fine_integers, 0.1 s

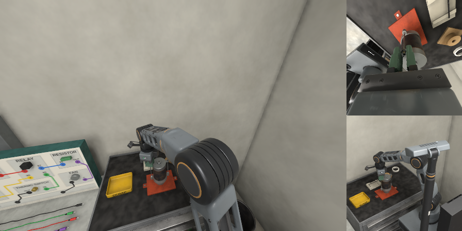R 469 153 179, 0 0 -100, 93 -37 0, 13. Base. Camera 29 143 673, 86 -23 -46, -25 -97 0
46927,15322,17948,-25987,-17604,60,1313,0,0,0

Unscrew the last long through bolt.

46922,15290,17986,-29370,-11059,62,1313,0,-1,-1
